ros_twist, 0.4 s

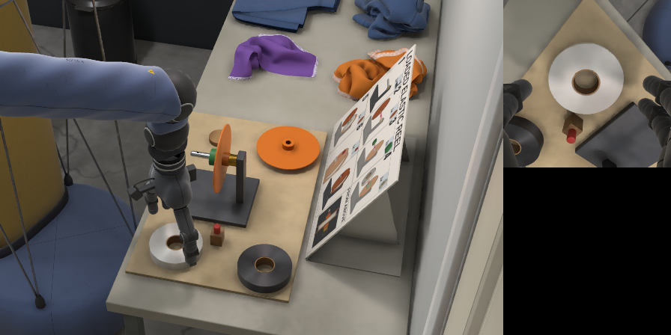R 643 -208 851, 0 0 -100, -87 49 0, 132, tips 0 -78 177, 15 76 178, -15 76 178. Base. Camera 1365 -1050 2097, -39 60 -70, 83 55 1

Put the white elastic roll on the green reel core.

twist: {linear: {x: 0.004, y: -0.002, z: -0.069}, angular: {x: 0.00, y: 0.00, z: 0.01}}
gripper: {position: 0.132}
thumb: {thumb_x: 0.000, thumb_y: 0.000, thumb_z: 0.000}
index: {index_x: 0.000, index_y: 0.000, index_z: 0.000}
middle: {middle_x: 0.000, middle_y: 0.000, middle_z: 0.000}
cmd_vel: {linear: {x: 0.000, y: 0.000}, angular: {z: 0.000}}
